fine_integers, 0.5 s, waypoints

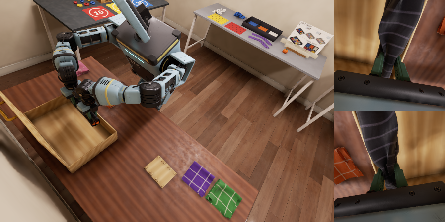R 537 -77 144, 0 1 -100, 100 0 0, 23. L 537 68 149, 0 1 -100, -100 -1 0, 25. Base. Camera 834 659 1005, -57 -29 -76, -63 75 19
53712,-7660,14436,-22195,-22129,-64,2333,53691,6816,14859,-22205,22055,83,2481,0,0,0

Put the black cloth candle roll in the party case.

53650,-7752,12102,-21731,-21675,-1164,1642,53619,6587,13869,-21790,21546,1035,1836,-3,2,0
